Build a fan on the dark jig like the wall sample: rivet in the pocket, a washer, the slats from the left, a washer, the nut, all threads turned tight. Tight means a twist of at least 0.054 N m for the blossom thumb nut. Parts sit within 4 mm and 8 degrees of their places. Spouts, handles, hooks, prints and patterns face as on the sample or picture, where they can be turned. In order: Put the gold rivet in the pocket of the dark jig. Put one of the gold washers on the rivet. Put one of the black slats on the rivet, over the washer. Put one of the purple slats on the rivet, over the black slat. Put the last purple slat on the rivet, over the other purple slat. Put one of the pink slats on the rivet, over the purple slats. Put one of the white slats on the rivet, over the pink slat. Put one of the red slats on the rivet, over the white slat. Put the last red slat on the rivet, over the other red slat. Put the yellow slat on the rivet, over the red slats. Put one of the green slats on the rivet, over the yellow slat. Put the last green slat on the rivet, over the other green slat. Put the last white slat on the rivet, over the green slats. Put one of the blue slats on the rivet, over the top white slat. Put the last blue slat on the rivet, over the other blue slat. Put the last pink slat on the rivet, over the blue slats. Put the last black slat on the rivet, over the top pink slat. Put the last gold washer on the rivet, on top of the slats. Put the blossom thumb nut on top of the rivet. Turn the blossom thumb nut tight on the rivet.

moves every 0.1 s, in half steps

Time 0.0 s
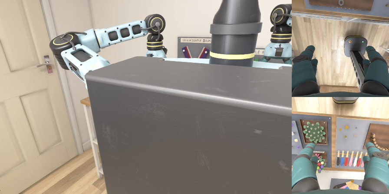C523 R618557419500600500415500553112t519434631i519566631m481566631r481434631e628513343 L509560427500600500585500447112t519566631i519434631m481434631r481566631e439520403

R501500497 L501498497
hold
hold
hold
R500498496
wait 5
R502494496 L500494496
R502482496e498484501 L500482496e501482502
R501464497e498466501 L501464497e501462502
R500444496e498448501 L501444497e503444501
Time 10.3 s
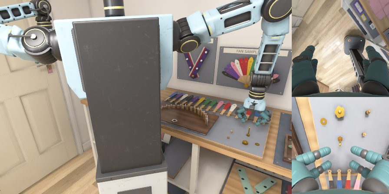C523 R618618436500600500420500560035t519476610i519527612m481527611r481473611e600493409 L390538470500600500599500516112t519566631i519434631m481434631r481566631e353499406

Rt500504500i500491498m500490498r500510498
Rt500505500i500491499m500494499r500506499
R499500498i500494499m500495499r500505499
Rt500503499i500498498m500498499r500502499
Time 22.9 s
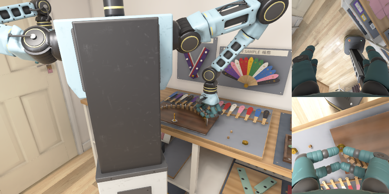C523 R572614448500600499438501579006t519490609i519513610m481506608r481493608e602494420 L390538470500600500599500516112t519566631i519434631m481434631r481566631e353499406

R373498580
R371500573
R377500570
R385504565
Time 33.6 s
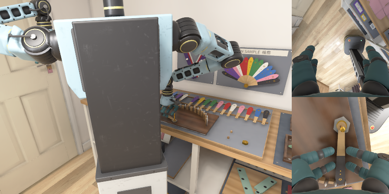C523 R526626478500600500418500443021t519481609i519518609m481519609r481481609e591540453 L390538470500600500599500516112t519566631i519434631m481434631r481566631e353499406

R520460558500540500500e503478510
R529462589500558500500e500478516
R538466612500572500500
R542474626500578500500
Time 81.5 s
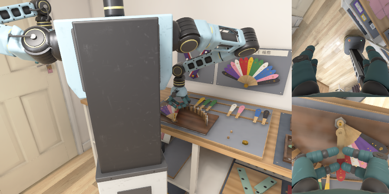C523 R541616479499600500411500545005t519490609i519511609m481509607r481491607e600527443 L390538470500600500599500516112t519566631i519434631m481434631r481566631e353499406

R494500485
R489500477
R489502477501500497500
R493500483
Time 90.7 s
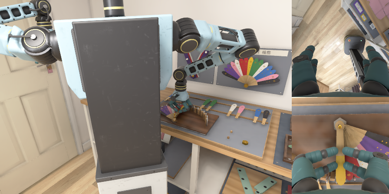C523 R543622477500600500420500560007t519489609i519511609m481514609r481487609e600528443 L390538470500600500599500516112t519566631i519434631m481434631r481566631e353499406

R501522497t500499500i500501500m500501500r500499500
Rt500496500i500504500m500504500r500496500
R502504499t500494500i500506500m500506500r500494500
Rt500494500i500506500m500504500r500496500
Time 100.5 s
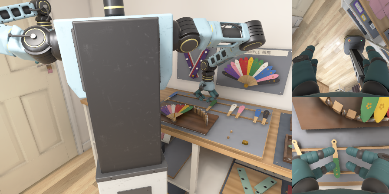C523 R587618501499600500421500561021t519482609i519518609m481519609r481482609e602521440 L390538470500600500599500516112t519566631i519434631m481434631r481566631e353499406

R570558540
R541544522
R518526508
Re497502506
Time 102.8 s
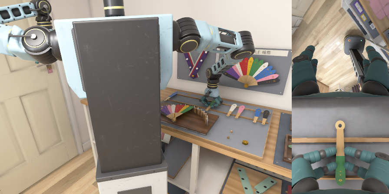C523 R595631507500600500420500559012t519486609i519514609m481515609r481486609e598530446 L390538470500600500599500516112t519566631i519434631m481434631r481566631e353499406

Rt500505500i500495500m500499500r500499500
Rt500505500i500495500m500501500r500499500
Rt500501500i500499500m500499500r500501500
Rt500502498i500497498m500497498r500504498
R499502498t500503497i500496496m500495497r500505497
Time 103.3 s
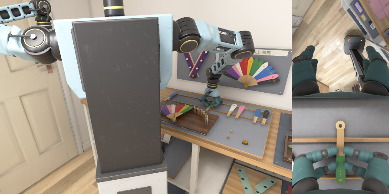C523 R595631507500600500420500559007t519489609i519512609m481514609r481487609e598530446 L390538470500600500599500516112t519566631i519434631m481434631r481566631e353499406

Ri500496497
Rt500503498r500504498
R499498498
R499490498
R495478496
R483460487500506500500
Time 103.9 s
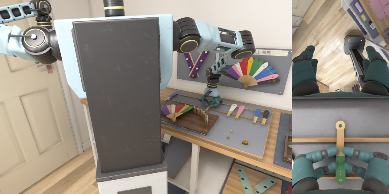C523 R595630507500600500420500559007t519489609i519512609m481514609r481487609e598529446 L390538470500600499599500516112t519566631i519434631m481434631r481566631e353499406

R466446474500510500500
R442434457500516500500
R421432445500520500500
R402440432500524500500
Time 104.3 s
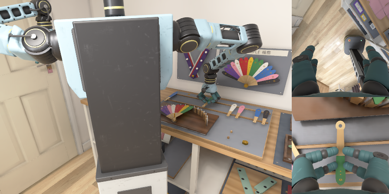C523 R588621502501600500424500565007t519489609i519512609m481514609r481487609e601522440 L390538470500600499599500516112t519566631i519434631m481434631r481566631e353499406

R390456423500526500500
R383472420499526503500
R381484417499526503500
R380490415499524503500
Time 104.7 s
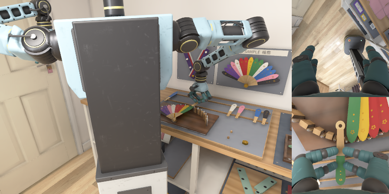C523 R573615492501600501432500574007t519489609i519512609m481514609r481487609e603517436 L390538470500600499599500516112t519566631i519434631m481434631r481566631e353499406

R383494416498524501500
R396498426498520501500
R412502438498516501500
R429506451
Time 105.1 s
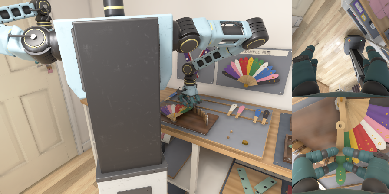C523 R554615479501600500443500582007t519489609i519512609m481514609r481487609e603518437 L390538470500600500599500516112t519566631i519434631m481434631r481566631e353499406

R444508461
R463508473501502502500
hold
hold
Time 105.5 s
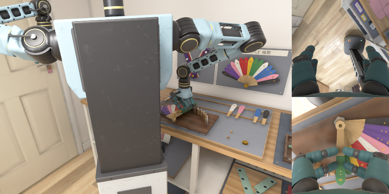C523 R547616474501600500445500583007t519489609i519512609m481514609r481487609e602521438 L390538470500600500599500516112t519566631i519434631m481434631r481566631e353499406

hold
R499500498498500501500
hold
hold
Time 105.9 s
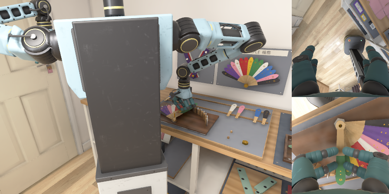C523 R547616474500600500445500583007t519489609i519512609m481514609r481487609e602522438 L390538470500600500599500516112t519566631i519434631m481434631r481566631e353499406

hold
R501504497
R502508496
R502514496
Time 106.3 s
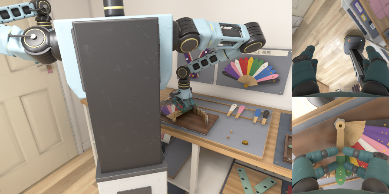C523 R547617473500600500445500583007t519489609i519512609m481514609r481487609e602522439 L390538470500600500599500516112t519566631i519434631m481434631r481566631e353499406

R502516496
R501524497502500499500
R501530497t500502498i500497498m500497499r500503498
R499526498t500501499i500499499m500499499r500501499
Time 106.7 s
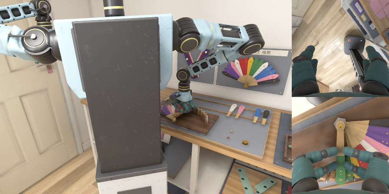C523 R547621473500600500444500583007t519489609i519512609m481514609r481487609e601524439 L390538470500600500599500516112t519566631i519434631m481434631r481566631e353499406

R500518500t500499500i500501500m500501500r500499500
Rt500496500i500503500m500503500r500496500
Rt500494500i500506500m500506500r500494500
R501502497t500493500i500506500m500504500r500496500
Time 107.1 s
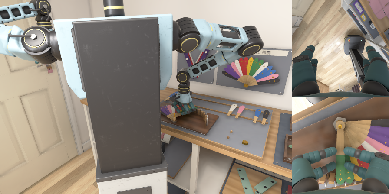C523 R547622474501600500445500583015t519485609i519515609m481517609r481483609e601525440 L390538470500600500599500516112t519566631i519434631m481434631r481566631e353499406

Rt500496500
hold
hold
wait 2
R504488500
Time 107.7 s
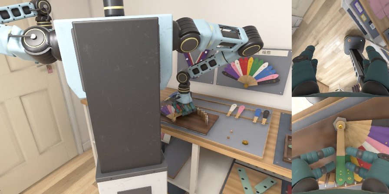C523 R547623473501600500445500583021t519482609i519518609m481518609r481482609e601525440 L390538470500600500599500516112t519566631i519434631m481434631r481566631e353499406

R513476502500498500500
R544466507500492500500
R578464514500488500500
R613468522500484500500
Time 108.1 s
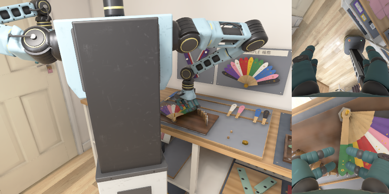C523 R554618475500600500441500581021t519482609i519518609m481518609r481482609e602520437 L390538470500600500599500516112t519566631i519434631m481434631r481566631e353499406

R634474526500480500500e512434449
R646484528500478500500e508446451
R649490528500478500500
R652496529500478500500
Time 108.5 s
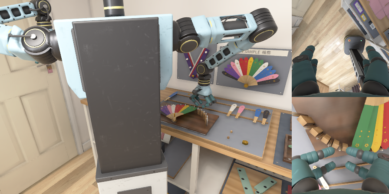C523 R576616480500600500432500574021t519482609i519518609m481518609r481482609e604511430 L390538470500600500599500516112t519566631i519434631m481434631r481566631e353499406

R652498529502478499500
R652498529502478499500
R652502529502478499500
R646518528502480499500
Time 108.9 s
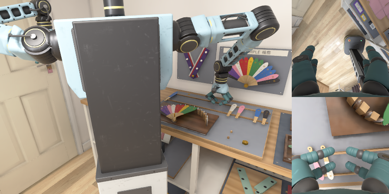C523 R600616485499600500424500565021t519482609i519518609m481518609r481482609e604509428 L390538470500600500599500516112t519566631i519434631m481434631r481566631e353499406

R638538525502482499500
R612556520
R583562514501492497500
R546548508
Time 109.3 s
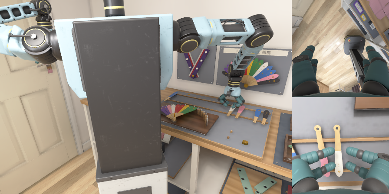C523 R616623488499600500420499561021t519482609i519518609m481518609r481482609e603515433 L390538470500600500599500516112t519566631i519434631m481434631r481566631e353499406

R522528501
hold
hold
hold
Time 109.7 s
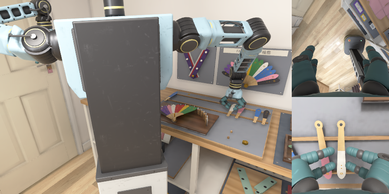C523 R619626488500600500420500560021t519482609i519518609m481518609r481482609e603518435 L390538470500600500599500516112t519566631i519434631m481434631r481566631e353499406

hold
R496512500
R494522501
R496530500
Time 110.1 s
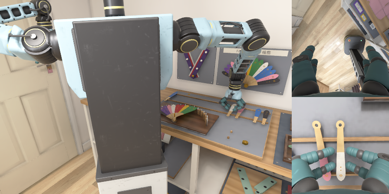C523 R619628489500600500420500560021t519482609i519518609m481518609r481482609e603519436 L390538470500600500599500516112t519566631i519434631m481434631r481566631e353499406

R497530499t500505500i500495500m500495500r500505500
hold
R499508498t500505500i500495500m500495500
Rt500505500i500495500r500500501
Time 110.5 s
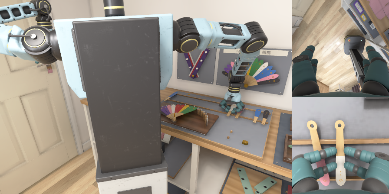C523 R619631489500600501420500560011t519487609i519514609m481515609r481485609e602521438 L390538470500600500599500516112t519566631i519434631m481434631r481566631e353499406

Rt500500501i500495500m500500499r500499500
R499500498t500499500i500495500
Rt500501499i500499499m500497499r500503499
Rt500504497i500498497m500495497r500506497
Rt500504498m500495498
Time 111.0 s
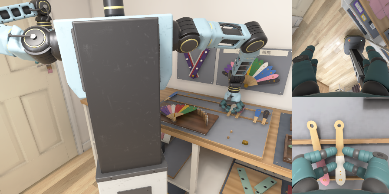C523 R619631489500600500420500560008t519487609i519511609m481514608r481485609e602521437 L390538470500600500599500516112t519566631i519434631m481434631r481566631e353499406

R499498498i500497498r500504498
R499490498
R494478497
R477458493500506500500
R458440488500512500500
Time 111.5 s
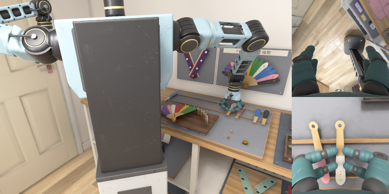C523 R618629489500600500420500560007t519488608i519511609m481513609r481486608e603519436 L390538470500600499599500516112t519566631i519434631m481434631r481566631e353499406

R429428482500520500500
R404426475498526501500
R382438470498530501500
R367456467498532501500
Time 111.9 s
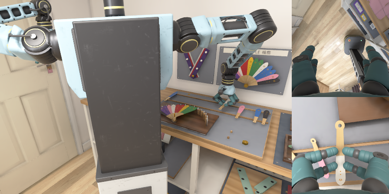C523 R605618486501600500428500570007t519488608i519511609m481513609r481486608e604510430 L390538470500600499599500516112t519566631i519434631m481434631r481566631e353499406

R359474465500532500500
R355486463501532502500
R353494464501532502500
R353496464499532503500
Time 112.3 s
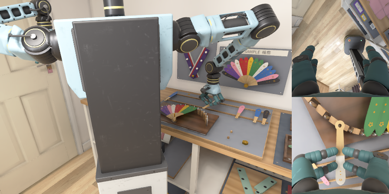C523 R586615481501600500440501580007t519488608i519511609m481513609r481486608e604507428 L390538470500600499599500516112t519566631i519434631m481434631r481566631e353499406

R355498463499530503500
R358498463499530503500
R374500467501524502500
R393504472501520502500
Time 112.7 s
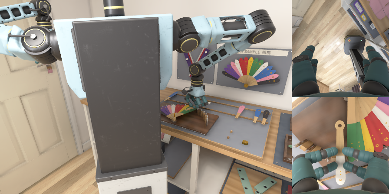C523 R561615475501600500455500589007t519488608i519511609m481513609r481486608e604513432 L390538470500600500599500516112t519566631i519434631m481434631r481566631e353499406

R415508478
R432510482500508500500
R455508487
R474504492
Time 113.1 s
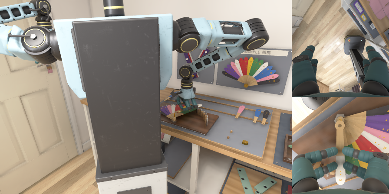C523 R549616472501600500460500592007t519488608i519511609m481513609r481486608e603519437 L390538470500600500599500516112t519566631i519434631m481434631r481566631e353499406

hold
R496500498499500503500
hold
hold
